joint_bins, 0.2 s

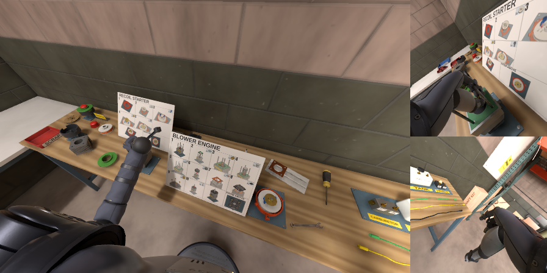R joints -23 20 96 100 45 -67 -22, 69 -768 1056, 17 -29 -94, 47 -81 34, 62, tips 15 -6 124, 15 99 125, 6 44 74, -10 40 66, -22 40 59. L joints 2 22 8 107 -22 -84 69, 481 491 973, 22 19 -96, -27 -93 -25, 4, tips 15 -37 125, 23 -53 125, 6 -59 125, -10 -42 60, -21 -41 54. Torso joints 843. Base. Camera 127 22 1555, 66 19 -72, 27 -96 0

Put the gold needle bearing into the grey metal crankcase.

128 128 128 128 128 128 128 164 128 128 128 128 128 128 128 128 128 128 128 128 128 128 128 128 129 128 128 130 126 124 0 128 128 128 128 128 128 128 128 128 128 128 128 128 128 128 128 128 128 128
